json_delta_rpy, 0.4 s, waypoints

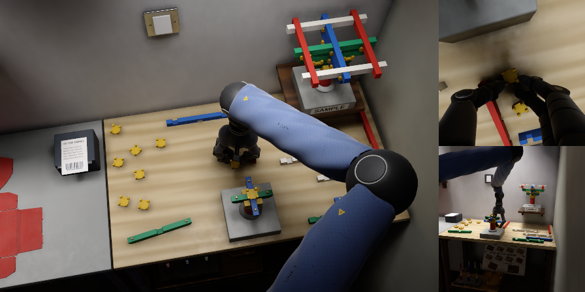R 811 -117 25, 0 5 -100, -15 99 5, 21, tips 0 -24 177, 15 22 179, -15 16 178. Base. Camera 169 -286 1343, 44 15 -88, 30 -95 -1

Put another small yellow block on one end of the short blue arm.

{"arm": {"position": {"x": 0.1, "y": -0.1, "z": 0.3}, "grip": 0.11, "thumb": {"thumb_x": 0.0, "thumb_y": 1.1, "thumb_z": 0.1}, "index": {"index_x": 0.0, "index_y": -0.4, "index_z": -0.5}, "middle": {"middle_x": 0.0, "middle_y": -7.3, "middle_z": 0.1}}}
